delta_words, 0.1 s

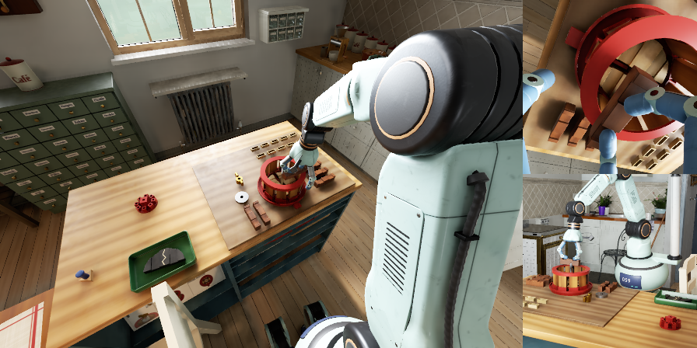R 134 521 492, -7 99 13, -49 -15 86, 64, tips 0 -69 147, 23 11 131, -23 11 131. Base. Camera 664, 0 73 68, 100 0 0

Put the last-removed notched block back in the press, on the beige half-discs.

R left 25 down 1 near 2 tipaway 1 tipleft 1 close 15t500500500i496500498m504500498 B500500500
